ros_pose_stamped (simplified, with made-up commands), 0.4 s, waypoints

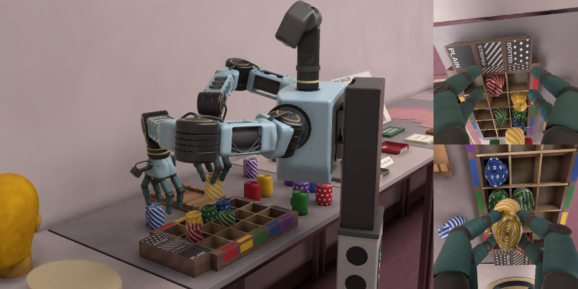R 325 33 1000, 0 -1 -100, -92 39 0, 19, tips 19 -14 132, 19 21 132, -19 18 132, -19 -16 132. L 393 237 983, -3 -7 -100, 89 -45 1, 66, tips 19 41 131, 19 -41 131, -19 -41 131, -19 41 131. Base. Camera -239 1597 1536, 32 -91 -25, -94 -33 -2
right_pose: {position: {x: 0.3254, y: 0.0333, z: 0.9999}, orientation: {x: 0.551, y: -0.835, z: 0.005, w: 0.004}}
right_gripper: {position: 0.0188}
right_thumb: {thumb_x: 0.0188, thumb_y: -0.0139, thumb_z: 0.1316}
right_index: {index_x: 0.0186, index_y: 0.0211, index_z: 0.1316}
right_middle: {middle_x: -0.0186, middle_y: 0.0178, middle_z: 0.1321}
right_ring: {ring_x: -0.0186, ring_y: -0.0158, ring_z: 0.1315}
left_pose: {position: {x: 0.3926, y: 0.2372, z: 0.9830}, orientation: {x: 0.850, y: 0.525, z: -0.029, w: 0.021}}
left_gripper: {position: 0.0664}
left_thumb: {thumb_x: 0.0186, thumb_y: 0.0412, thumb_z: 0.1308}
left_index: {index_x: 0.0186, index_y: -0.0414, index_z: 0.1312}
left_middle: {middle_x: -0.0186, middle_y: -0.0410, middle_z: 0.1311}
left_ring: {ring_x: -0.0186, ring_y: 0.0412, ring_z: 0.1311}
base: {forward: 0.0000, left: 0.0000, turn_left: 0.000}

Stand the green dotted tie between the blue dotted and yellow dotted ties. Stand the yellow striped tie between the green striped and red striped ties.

right_pose: {position: {x: 0.3057, y: 0.1105, z: 0.9302}, orientation: {x: 0.568, y: -0.823, z: 0.001, w: -0.001}}
right_gripper: {position: 0.0040}
right_thumb: {thumb_x: 0.0188, thumb_y: -0.0093, thumb_z: 0.1301}
right_index: {index_x: 0.0186, index_y: 0.0147, index_z: 0.1301}
right_middle: {middle_x: -0.0186, middle_y: 0.0095, middle_z: 0.1299}
right_ring: {ring_x: -0.0186, ring_y: -0.0085, ring_z: 0.1296}
left_pose: {position: {x: 0.4030, y: 0.2846, z: 0.9900}, orientation: {x: 0.856, y: 0.517, z: 0.001, w: 0.002}}
left_thumb: {thumb_x: 0.0186, thumb_y: 0.0420, thumb_z: 0.1313}
left_index: {index_x: 0.0186, index_y: -0.0413, index_z: 0.1306}
left_middle: {middle_x: -0.0186, middle_y: -0.0414, middle_z: 0.1311}
left_ring: {ring_x: -0.0186, ring_y: 0.0414, ring_z: 0.1315}
base: {forward: 0.0001, left: 0.0000, turn_left: 0.000}
